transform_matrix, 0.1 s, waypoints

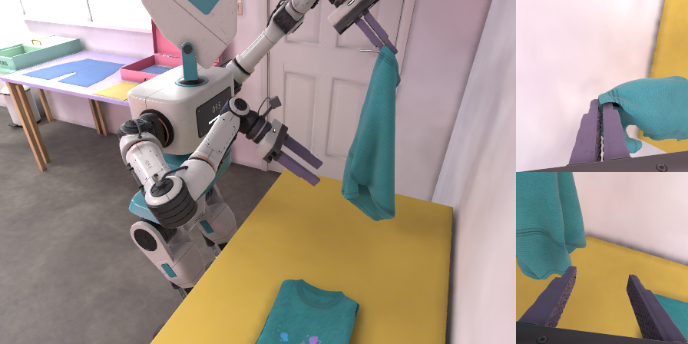R 495 -95 288, 80 17 -58, 21 -98 -1, 70. L 611 78 564, 75 -18 -64, -66 -31 -68, 4. Base. Camera 707 -893 811, -36 76 -54, 91 42 -1
right matrix: 0.567 0.209 0.797 0.495 0.115 -0.978 0.174 -0.095 0.816 -0.007 -0.578 0.288; gripper: 0.070
left matrix: 0.075 -0.662 0.746 0.611 -0.934 -0.309 -0.180 0.078 0.349 -0.683 -0.641 0.564; gripper: 0.004
base: 0.000 0.000 0.000

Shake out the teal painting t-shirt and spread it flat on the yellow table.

right matrix: 0.587 0.156 0.794 0.494 0.087 -0.988 0.130 -0.089 0.805 -0.007 -0.593 0.288
left matrix: 0.041 -0.652 0.758 0.615 -0.937 -0.287 -0.197 0.072 0.346 -0.702 -0.622 0.566; gripper: 0.006
base: 0.000 0.000 -0.001
